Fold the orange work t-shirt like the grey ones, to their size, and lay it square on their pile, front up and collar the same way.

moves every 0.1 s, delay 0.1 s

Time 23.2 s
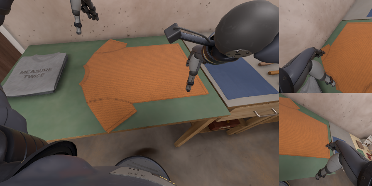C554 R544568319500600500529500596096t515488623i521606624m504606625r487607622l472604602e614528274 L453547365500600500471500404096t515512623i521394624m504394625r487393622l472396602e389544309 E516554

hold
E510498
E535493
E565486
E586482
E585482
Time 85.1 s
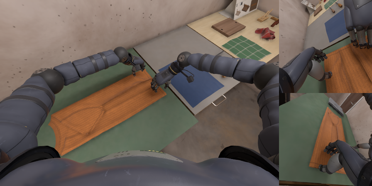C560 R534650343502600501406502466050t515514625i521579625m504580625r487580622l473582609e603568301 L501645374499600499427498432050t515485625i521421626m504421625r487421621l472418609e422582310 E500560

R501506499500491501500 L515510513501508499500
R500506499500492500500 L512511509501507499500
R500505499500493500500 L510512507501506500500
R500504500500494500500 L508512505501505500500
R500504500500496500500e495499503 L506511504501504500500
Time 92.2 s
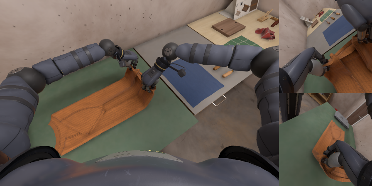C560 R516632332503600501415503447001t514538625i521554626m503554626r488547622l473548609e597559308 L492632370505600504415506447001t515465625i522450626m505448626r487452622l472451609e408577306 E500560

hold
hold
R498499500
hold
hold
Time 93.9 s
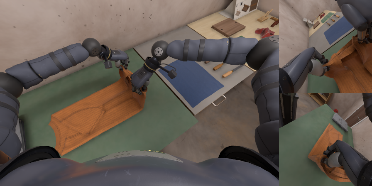C560 R502624323504600502415504447001t514538625i521554626m503554626r488547622l473548609e591554312 L479624362507600505416508447001t515465625i522450626m505448626r487452622l472451609e394573298 E500560

R477490485 L477490486
R477490485501500499500 L477491485500500499500
R477491485e482491507 L477491485
R476492485e479492507 L477491485501500499500
R476493484e480493506 L476493484
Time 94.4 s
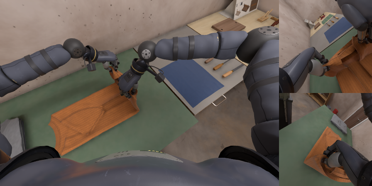C560 R490618315505600503415506447001t514538625i521554626m503554626r488547622l473548609e583551315 L466618354508599505415510448001t515465625i522450626m505448626r487452622l472451609e383569288 E500560

R475493484e477492506 L475494484500500499500
R475494484e476493505 L475494484e482489476
R475495484 L475494484e483487476
R475495483501500500500 L474495484500500499500
R475496483 L474497483500500499500
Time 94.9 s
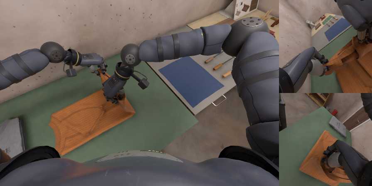C560 R476615307505600503415506447001t514538625i521554626m503554626r488547622l473548609e570547319 L452615345510599506416512447001t515465625i522450626m505448626r487452622l472451609e372564275 E500560

R474497484 L474497483501500499500
R476498485500500499500 L477498485
R485498490 L486499491
hold
hold
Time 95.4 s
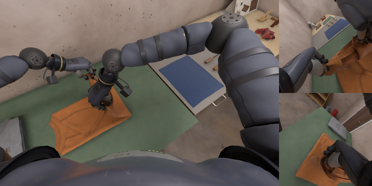C560 R465613300507600504415508447001t514538625i521554626m503554626r488547622l473548609e558545320 L441614338511599507416514448001t515465625i522450626m505448626r487452622l472451609e367559263 E500560

hold
hold
L499500499
hold
L499500499
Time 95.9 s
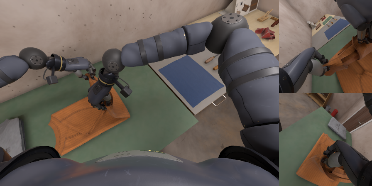C560 R465613300506600504415507447001t514538625i521554626m503554626r488547622l473548609e557545320 L441614338511599507416513448001t515465625i522450626m505448626r487452622l472451609e366559262 E500560

hold
hold
hold
hold
hold
R501500500 L502500500 B500500501
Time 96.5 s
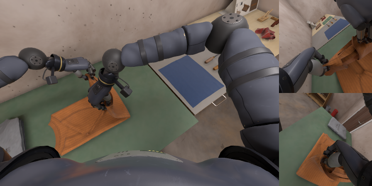C560 R465613300506600504415507447001t514538625i521554626m503554626r488547622l473548609e557545320 L441614338511599507416513448001t515465625i522450626m505448626r487452622l472451609e366558262 E500560

R502500501 L502500501500501500500 B500500503
R502500501500501500500 L502500501 B500500505
R501500500 L502499501 B500500506
R502500500 L503499501 B500500508
R503500501500501500500 L505500502500501500500 B500500509
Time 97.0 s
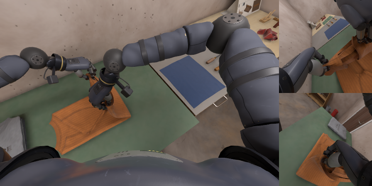C560 R465614300506600504415507448001t514538625i521554626m503554626r488547622l473548609e558545320 L442614339511599507415513448001t515465625i522450626m505448626r487452622l472451609e366559263 E500560

R504500502500502500500 L506500503500502500500 B500500511
R505499502500502500500 L507500503500502500500 B500500512
R506499502500502500500 L508500504500502500500 B500500513
R507500502500502500500 L510500504500502500500 B500500514
R507500503500502500500e506494499 L511499505500503500500 B500500515
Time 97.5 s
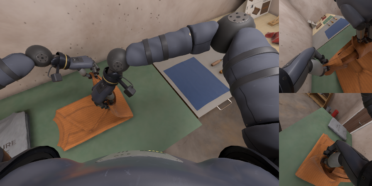C560 R468613301506600503413507451001t514538625i521554626m503554626r488547622l473548609e561545319 L446614340512599506414513451001t515465625i522450626m505447626r487452622l472451609e368561267 E500560

R508500504500503500500e508494499 L512499505500503500500e505503511 B500500516
R509499503500503500500 L513499506500503500500 B500500517
R509500503500503500500 L514500506501503500500 B500500519
R510501503500504500500 L514502505500503500500 B500500520
R510499503500504500500 L515500506500503500500 B500500521
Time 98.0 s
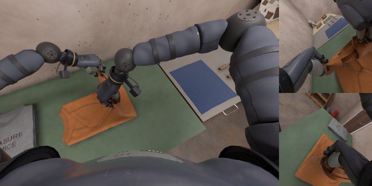C560 R473614303506600503410507456001t514538625i521554626m503554626r488547622l473548609e566543319 L453614343512599506411513456001t515465625i522450626m505447626r487452622l472451609e371563274 E500560

R511500503500503500500 L517499506500504500500 B500500521
R512500504500504500500 L518500506500504500500 B500500522
R513500504500504500500 L518499506500504500500 B500500522
R513500503500504500500 L519499506500505500500 B500500523
R513500503500505499500 L520500506501505500500 B500500523
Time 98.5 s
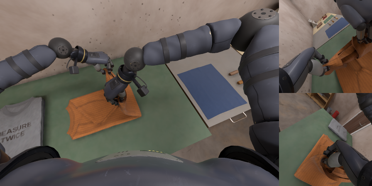C560 R479614305506600503407507463001t514538625i521554626m503554626r488547622l473548609e573542317 L462614347512599505408513463001t515465625i522450626m505447626r487452622l472451609e377566282 E500560

R513500503500505499500 L520500505501504500500 B500500524
R514499503500504500500 L520500505500504500500 B500500524
R514499502500504500500e514494496 L521500505500505500500 B500500524
R514500502500505500500e513493496 L522500505500505500500 B500500524
R515500502500505500500e514495495 L522499504500504500500 B500500524
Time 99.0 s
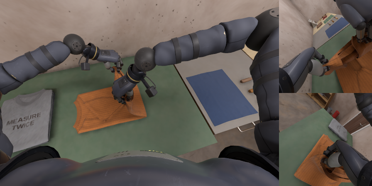C560 R487614307507600502405507471001t514538625i521554626m503554626r488547622l473548609e581540315 L474615350513599504405513472001t515465625i522450626m505447626r487452622l472451609e385570291 E500560

R515500502500505500500 L521500504500504500500 B500500524
R514500501500505500500 L521500503500505500500 B500500524
R514500501500504500500 L521499503500505500500 B500500524
R514500501500504500500 L522499503500505500500 B500500523
R514500501500505500500 L522499502500505500500e515498514 B500500523
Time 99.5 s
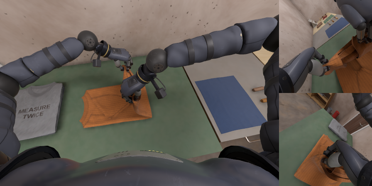C560 R495614307507600501402507480001t514538625i521554626m503554626r488547622l473548609e590539312 L486614351513599502403513480001t515465625i522450626m505447626r487452622l472451609e394572299 E500560

R515500500500505500500 L521500502501504500500e515499513 B500500522
R514499500500504499500 L520500501501504500500e515503510 B500500521
R513499500500504499500 L520499501500504500500e516502510 B500500520
R513500500500505500500 L519500501500504500500e516501510 B500500520
R512500500500504500500 L519500501500504500500e516501509 B500500519
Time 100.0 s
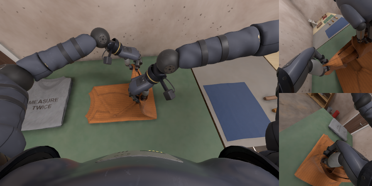C560 R502614307507600501401508489001t514538625i521554626m503554626r488547622l473548609e597537308 L497614352513599502401513489001t515465625i522450626m505447626r487452622l472451609e403571305 E500560

R512500500500504500500 L518500500500504499500e515501508 B500500518
R512500499500504500500 L517499500500504499500 B500500517
R511500498500503500500 L516500499500504500500 B500500516
R510500499500503500500 L516500499500503500500 B500500514
R509500499500503500500 L515500499500503500500 B500500513
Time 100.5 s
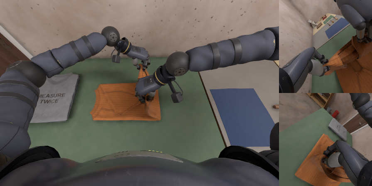C560 R509614307507600500400507496001t514538625i521554626m503554626r488547622l473548609e604537304 L507614352514599500401514496001t515465625i522450626m505447626r487452622l472451609e411572310 E500560

R509500499500503500500e507496494 L513500499500503500500 B500500512
R508500499500503500500 L512500499500503500500 B500500511
R507499499500502500500 L511499499 B500500509
R506499499500502500500 L509499499501502500500 B500500508
R506500499500502499500 L509500499 B500500506
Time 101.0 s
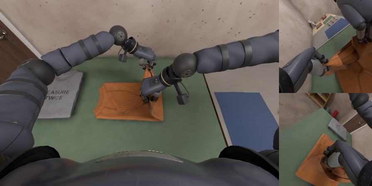C560 R513614307507600500400507501001t514538625i521554626m503554626r488547622l473548609e608536301 L514614352514599500401514501001t515465625i522450626m505447626r487452622l472451609e417573312 E500560

R505500499500502499500 L507500499500502500500 B500500505
R504500499 L506500499
R503500499500501500500 L505500499500501500500 B500500502
R502500499 L504500500
R502500500 L502499500
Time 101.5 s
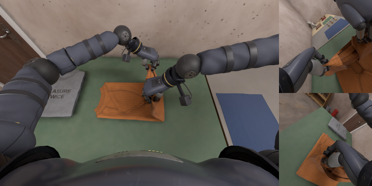C560 R515614306507600500400507504001t514538625i521554626m503554626r488547622l473548609e610536299 L517614351514599500401514504001t515465625i522450626m505447626r487452622l472451609e420573313 E500560

L501499499
hold
L500500500
L500500500500501500500
hold
hold
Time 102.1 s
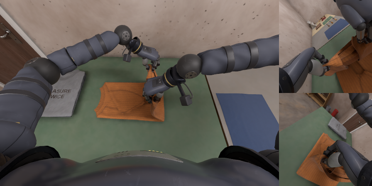C560 R516614306507600500400507504001t514538625i521554626m503554626r488547622l473548609e610536299 L518614351513599500401513504001t515465625i522450626m505448626r487452622l472451609e421573313 E500560

R484501500500501500500 L485501501500500499500
R469503501 L471502502500501499500
R463503502500501499500 L464503503500501498500
R465502502 L465503502
R469503501e469501517 L468503501
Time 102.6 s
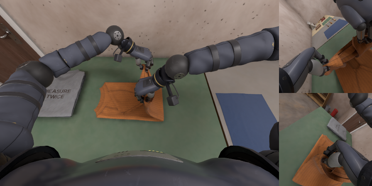C560 R505615307508600500400508505001t514538625i521554626m503554626r488547622l473548609e600537307 L508615352515599500401515506001t515465625i522450626m505447626r487452622l472451609e413574310 E500560

R471504500500500500500 L472504500500500499500
R472505501 L472505500e481500489
R471506501 L470506502
R470506501 L470507502499500499500
R471507501500500499500 L472508501
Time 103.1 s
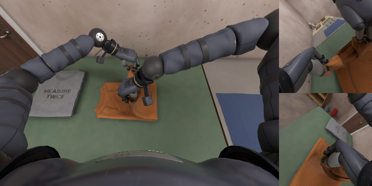C560 R489617308509600499401509505001t514538625i521554626m503554626r488547622l473548609e583539315 L491617353517599500402517506001t515465625i522450626m505447626r487452622l472451609e402575303 E500560

R474508501 L473508501500500499500
R475509501 L474509501
R475510501501500500500 L475510501500500499500
R476511501e472508503 L476511501
R477511501e475506502 L477511501e491501492
